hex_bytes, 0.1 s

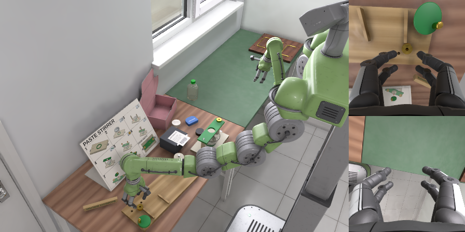R 500 1005 1490, -7 94 33, 28 -30 91, 66, tips 19 -41 147, 18 41 147, -18 41 147, -18 -41 146. L -170 1202 775, 0 100 0, -64 0 -77, 42, tips 19 29 147, 18 -29 147, -18 -29 146, -18 29 146. Base. Camera 1275, 0 67 75, 100 0 0

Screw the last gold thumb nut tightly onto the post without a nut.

80080080080080080079E8008008008008008008008008008008008007FE7FE813800800800A95800800800800800800800800800800800800800800800
